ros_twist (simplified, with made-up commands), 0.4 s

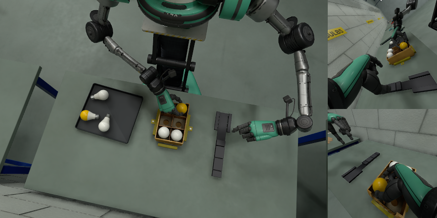R 340 94 959, -15 59 -79, 96 28 2, 27, tips 16 18 124, 15 75 125, 6 45 63, -10 43 56, -22 42 51. L 413 363 1033, 11 -36 -93, -23 90 -38, 43, tips 15 -7 124, 15 -86 126, 7 -44 74, -10 -40 66, -21 -39 59. Base. Camera 651 85 1941, -28 -6 -96, -20 98 -1

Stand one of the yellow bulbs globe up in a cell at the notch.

right_twist: {linear: {x: 0.001, y: 0.000, z: -0.023}, angular: {x: -0.02, y: 0.00, z: 0.00}}
right_gripper: {position: 0.012}
right_thumb: {thumb_x: 0.000, thumb_y: 0.000, thumb_z: 0.000}
right_index: {index_x: 0.000, index_y: 0.000, index_z: 0.000}
right_middle: {middle_x: 0.000, middle_y: 0.000, middle_z: 0.000}
right_ring: {ring_x: 0.000, ring_y: 0.000, ring_z: 0.000}
right_little: {little_x: 0.000, little_y: 0.000, little_z: 0.000}
left_twist: {linear: {x: 0.000, y: 0.000, z: 0.000}, angular: {x: 0.00, y: 0.00, z: 0.00}}
left_gripper: {position: 0.043}
left_thumb: {thumb_x: 0.000, thumb_y: 0.000, thumb_z: 0.000}
left_index: {index_x: 0.000, index_y: 0.000, index_z: 0.000}
left_middle: {middle_x: 0.000, middle_y: 0.000, middle_z: 0.000}
left_ring: {ring_x: 0.000, ring_y: 0.000, ring_z: 0.000}
left_little: {little_x: 0.000, little_y: 0.000, little_z: 0.000}
cmd_vel: {linear: {x: 0.000, y: 0.000}, angular: {z: 0.000}}
